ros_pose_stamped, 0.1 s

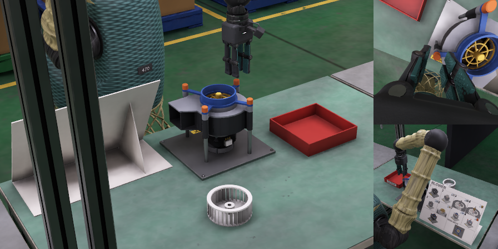R 597 58 229, 0 0 -100, 0 -100 0, 32. Base. Camera 1816 -1129 987, -68 55 -49, 65 76 -4
pose: {position: {x: 0.5968, y: 0.0579, z: 0.2294}, orientation: {x: 1.000, y: 0.001, z: 0.000, w: 0.001}}
gripper: {position: 0.0319}
base: {forward: 0.0000, left: 0.0000, turn_left: 0.000}

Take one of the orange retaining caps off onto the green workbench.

pose: {position: {x: 0.5965, y: 0.0559, z: 0.2227}, orientation: {x: 1.000, y: 0.001, z: 0.000, w: 0.001}}
base: {forward: 0.0002, left: 0.0000, turn_left: 0.000}
